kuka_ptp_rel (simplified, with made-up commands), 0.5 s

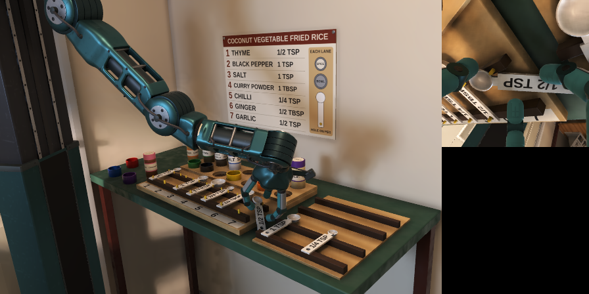R joints 9 39 43 54 -103 99, 498 50 47, -36 27 -89, -16 -96 -22, 56, tips 0 -50 153, 32 18 153, -19 11 152. Torso joints 776. Base. Camera 703 -850 479, -30 91 -28, 95 29 -7

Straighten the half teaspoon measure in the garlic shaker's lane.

PTP_REL {A1 -0.31, A2 -0.65, A3 -1.21, A4 -0.53, A5 1.77, A6 -1.16}
